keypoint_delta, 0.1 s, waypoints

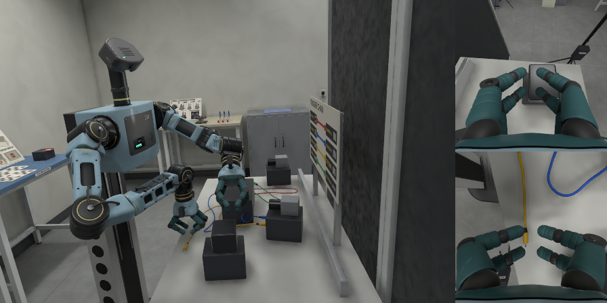R -176 540 942, 2 100 3, 99 -2 -16, 16, tips 19 -16 109, 19 16 109, -19 16 109, -19 -17 109. L -16 386 812, -3 62 -79, -100 0 3, 14, tips 19 15 131, 19 -15 131, -19 -15 131, -19 15 131. Base. Camera 1434, -2 26 97, 100 8 0

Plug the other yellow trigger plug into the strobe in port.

R491516499495498501495500499t500499501i500499499m500500499r500500500 L477524481497499501488499499t500500500i500500500m500499500r500501500 B500500500
